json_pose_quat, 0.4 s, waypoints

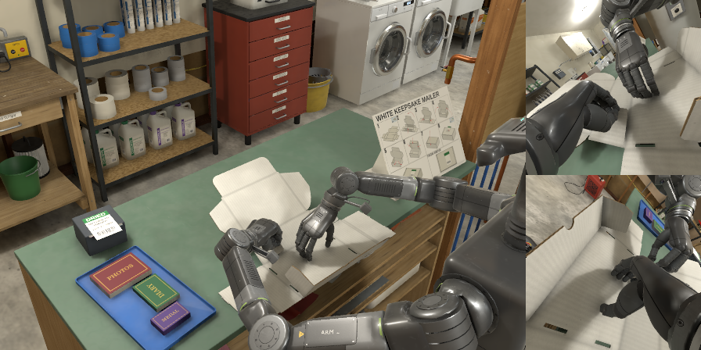R 508 -26 880, 3 -7 -100, 6 100 -7, 63, tips 15 8 124, 21 86 125, 4 86 125, -12 87 122, -28 88 109. L 586 77 907, 9 -46 -88, -27 84 -47, 0, tips 16 -49 119, 21 -56 124, 4 -56 123, -12 -59 121, -27 -62 109. Base. Camera -196 867 1869, 61 -58 -54, -68 -73 1
{"right": {"position": [0.508, -0.026, 0.880], "rotation": [0.016, 0.031, 0.999, -0.037], "gripper": 0.063, "thumb": [0.015, 0.008, 0.124], "index": [0.021, 0.086, 0.125], "middle": [0.004, 0.086, 0.125], "ring": [-0.012, 0.087, 0.122], "little": [-0.028, 0.088, 0.109]}, "left": {"position": [0.586, 0.077, 0.907], "rotation": [0.013, -0.144, 0.959, -0.243], "gripper": 0.000, "thumb": [0.016, -0.049, 0.119], "index": [0.021, -0.056, 0.124], "middle": [0.004, -0.056, 0.123], "ring": [-0.012, -0.059, 0.121], "little": [-0.027, -0.062, 0.109]}, "base": [0.000, 0.000, 0.000]}

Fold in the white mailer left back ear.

{"right": {"position": [0.508, -0.030, 0.869], "rotation": [0.015, 0.033, 0.998, -0.054], "gripper": 0.062, "index": [0.020, 0.083, 0.126], "middle": [0.004, 0.087, 0.125], "little": [-0.028, 0.089, 0.109]}, "left": {"position": [0.575, 0.098, 0.922], "rotation": [0.012, -0.145, 0.959, -0.243], "gripper": 0.018, "thumb": [0.015, -0.030, 0.124], "index": [0.022, -0.064, 0.126], "middle": [0.004, -0.063, 0.125], "ring": [-0.013, -0.064, 0.122], "little": [-0.027, -0.065, 0.109]}}
